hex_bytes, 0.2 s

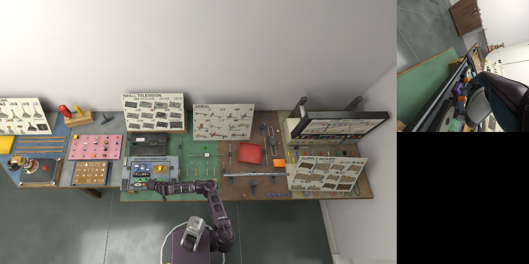R -275 1617 403, -1 88 47, -100 -1 -1, 4, tips 15 26 91, 16 48 92, 6 37 57, -9 35 50, -18 34 46. Base. Camera 2472, 1 90 43, 100 -1 0

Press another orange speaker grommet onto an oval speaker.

80F7F8828800800800FFF800800800800800800800800800800800800800800800800800800
